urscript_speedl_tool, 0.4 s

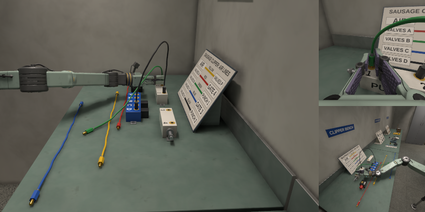R 9 367 1255, 94 7 33, 33 -3 -94, 14. Base. Camera 452, 1 38 93, 100 -2 0

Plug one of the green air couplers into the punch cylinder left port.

speedl(in_tool([-0.053, -0.003, 0.010, 0.00, -0.10, 0.00]), a=5)
rq_move(254)
set_base([0.000, 0.000, 0.000])
